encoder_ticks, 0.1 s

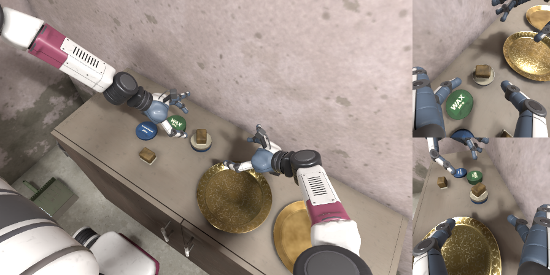R joints 115 43 42 79 -2 -46 -10, 639 -197 121, 14 78 -62, 99 -17 0, 98, tips 0 -58 145, 23 100 131, 0 57 147, -23 102 130. L joints 128 17 35 103 30 5 -3, 627 10 130, 43 -55 -71, -83 -55 -7, 74, tips 0 47 145, 23 -99 132, 0 -45 146, -23 -98 133. Torso joints 185. Camera 231 -312 837, 46 27 -84, 55 -84 3
3356,2540,2520,2943,2029,1525,1931,98,0,-58,145,23,100,131,0,57,147,-23,102,130,3503,2242,2450,3221,2394,2108,2011,74,0,47,145,23,-99,132,0,-45,146,-23,-98,133,185

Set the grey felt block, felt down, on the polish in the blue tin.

3356,2540,2520,2944,2029,1526,1931,99,0,-59,145,23,103,129,0,57,147,-23,102,129,3580,2289,2415,3295,2394,2090,2010,75,0,47,145,23,-104,129,0,-46,146,-23,-101,129,185
